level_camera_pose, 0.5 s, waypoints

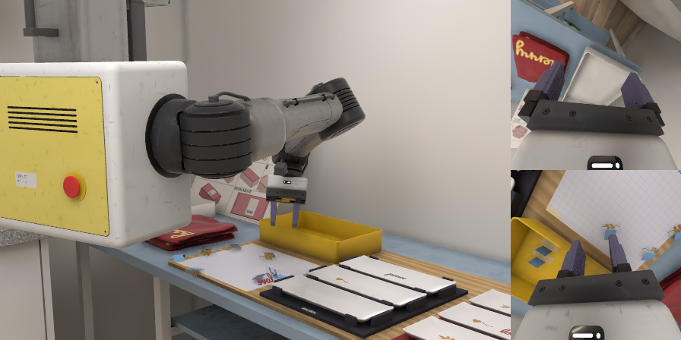R 63 380 1493, -11 87 -48, -99 -9 6, 40. L -444 239 1647, 0 100 0, -85 0 53, 94. Base. Camera 475, 0 17 99, 100 1 0
R516595623489587452401491506040 L389560662500600500415500553094 B500500500

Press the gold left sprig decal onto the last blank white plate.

R506604618488581442402502522054
